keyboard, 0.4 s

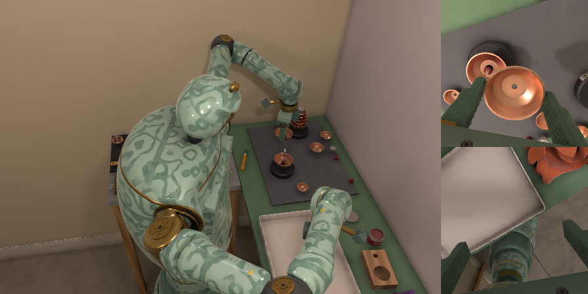R 254 905 532, 0 100 0, -19 0 -98, 110. L 252 993 1117, 0 100 0, 36 -1 93, 67. Base. Camera 1168, 0 69 72, 100 0 0

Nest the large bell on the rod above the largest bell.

L> d3 f9 s43 x6
